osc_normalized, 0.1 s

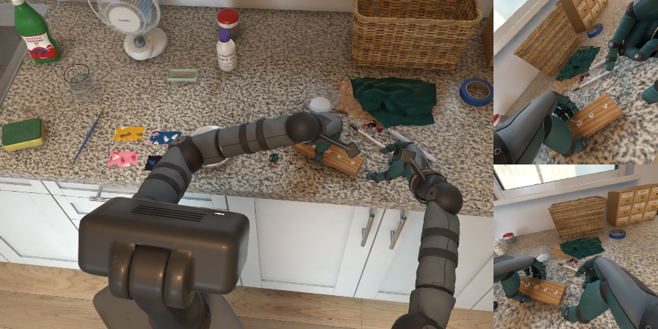R 594 95 67, -25 66 -71, 94 35 0, 42, tips 15 8 125, 15 86 125, 6 44 74, -10 40 66, -22 39 60. L 550 213 28, 0 1 -100, -94 -34 0, 46, tips 15 -16 124, 21 -76 126, 5 -77 125, -12 -77 122, -28 -72 109. Camera 31 -244 1015, 30 46 -84, 79 -61 -6

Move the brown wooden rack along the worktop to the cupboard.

[-0.006, 0.017, -0.034, 0.000, 0.000, 0.000, 0.12, 0.000, 0.000, 0.000, 0.000, 0.000, 0.000, 0.000, 0.000, 0.000, 0.000, 0.000, 0.000, 0.000, 0.000, 0.000, -0.003, 0.000, -0.021, 0.000, 0.000, 0.000, 0.08, 0.000, 0.026, 0.000, -0.001, -0.019, 0.000, 0.000, -0.013, 0.000, 0.000, -0.013, 0.000, 0.000, -0.007, 0.000]
